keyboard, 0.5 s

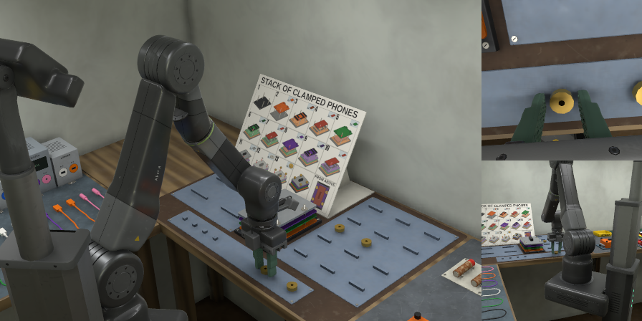R -9 1020 1348, 0 100 0, 64 0 -76, 35. Camera 1038, -3 47 88, 100 7 0

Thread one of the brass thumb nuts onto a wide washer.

> f2 x19
